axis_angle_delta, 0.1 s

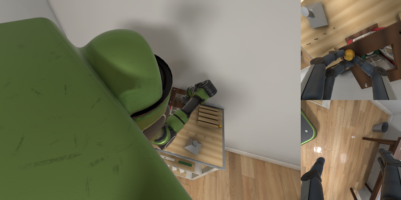R 340 -316 111, 40 -15 -90, 85 -31 43, 126, tips 0 -75 146, 12 74 147, -12 74 147. L 500 451 207, 1 -3 -100, -30 95 -4, 5, tips 0 12 144, 12 -22 147, -12 2 142. Base. Head 68 55. Camera 61 69 998, 22 54 -82, 93 -38 0

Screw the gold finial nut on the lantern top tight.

right position: 0.0 0.0 0.0; index: 0.0 0.0 0.0; middle: 0.0 0.0 0.0
left position: -0.1 -0.1 0.0; rotation: 0.41 0.74 -0.53 0.1; gripper: 0.0; thumb: 0.0 -2.0 -1.0; index: 0.0 2.2 -0.8; middle: 0.0 0.9 -0.4
base: 0.0 0.0 0.0
